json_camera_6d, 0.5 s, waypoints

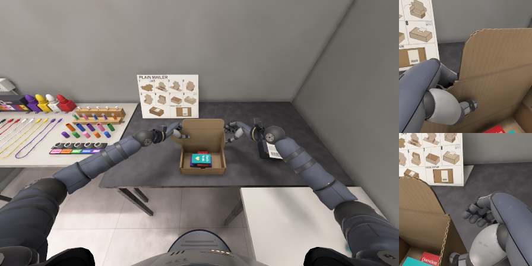R 134 11 674, -74 45 50, 0 -74 67, 58, tips 14 11 124, 21 84 125, 4 84 125, -12 85 122, -27 87 109. L -58 15 686, 74 44 50, -13 83 -54, 0, tips 20 -41 124, 23 -53 125, 6 -50 125, -12 -47 121, -28 -49 110. Base. Head 0 48. Camera 673, 0 -67 -74
{"right": {"position": [0.134, 0.011, 0.674], "rotation": [-0.671, -0.493, -0.553, -0.002, -0.745, 0.667], "gripper": 0.058, "thumb": [0.014, 0.011, 0.124], "index": [0.021, 0.084, 0.125], "middle": [0.004, 0.084, 0.125], "ring": [-0.012, 0.085, 0.122], "little": [-0.027, 0.087, 0.109]}, "left": {"position": [-0.058, 0.015, 0.686], "rotation": [0.656, -0.334, -0.677, -0.130, 0.833, -0.538], "gripper": 0.000, "thumb": [0.020, -0.041, 0.124], "index": [0.023, -0.053, 0.125], "middle": [0.006, -0.050, 0.125], "ring": [-0.012, -0.047, 0.121], "little": [-0.028, -0.049, 0.110]}, "base": [0.000, 0.000, 0.000], "head": [-0.001, 0.837]}

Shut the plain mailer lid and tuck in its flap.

{"right": {"position": [0.106, 0.009, 0.677], "rotation": [-0.670, -0.496, -0.553, -0.002, -0.743, 0.669], "gripper": 0.062, "thumb": [0.016, 0.007, 0.125], "index": [0.021, 0.084, 0.125], "middle": [0.004, 0.084, 0.125], "ring": [-0.013, 0.085, 0.122], "little": [-0.027, 0.087, 0.109]}, "left": {"position": [-0.056, 0.022, 0.693], "rotation": [0.658, -0.345, -0.669, -0.129, 0.824, -0.552], "gripper": 0.000, "thumb": [0.014, -0.070, 0.109], "index": [0.019, -0.035, 0.116], "middle": [0.005, -0.040, 0.119], "ring": [-0.012, -0.042, 0.119], "little": [-0.028, -0.049, 0.110]}, "base": [0.000, 0.000, 0.000], "head": [-0.001, 0.837]}
